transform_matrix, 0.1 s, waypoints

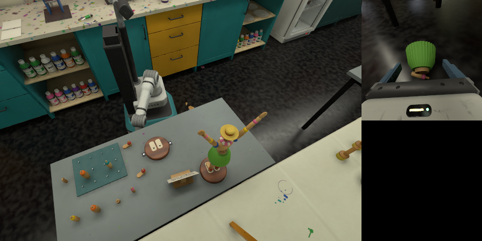R 54 -501 67, 78 -33 -53, -40 -92 -1, 110. Base. Camera 6 -1187 1662, 15 55 -82, 97 -24 1
matrix: 0.485 -0.398 0.779 0.054 -0.220 -0.917 -0.332 -0.501 0.847 -0.010 -0.532 0.067; gripper: 0.110
base: 0.000 0.000 0.000

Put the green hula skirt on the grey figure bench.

matrix: 0.491 -0.380 0.784 0.080 -0.220 -0.925 -0.310 -0.512 0.843 -0.021 -0.538 0.049
